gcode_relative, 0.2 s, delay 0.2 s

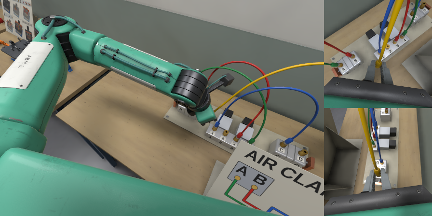R 448 -458 230, 3 60 -80, 100 -9 -2, 15. L 457 -77 182, 33 -42 -85, -90 -42 -14, 15. Base. Camera 127 14 619, 58 14 -80, 23 -97 0

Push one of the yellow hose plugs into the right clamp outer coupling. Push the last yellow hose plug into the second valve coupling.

T1 G91 G1 X-1.3 Y-1.1 Z-25.1 A3.9 B-0.8 C0.0 S0.0
T2 G91 G1 X3.6 Y-27.5 Z-16.6 A-4.6 B-0.2 C2.2 S0.0
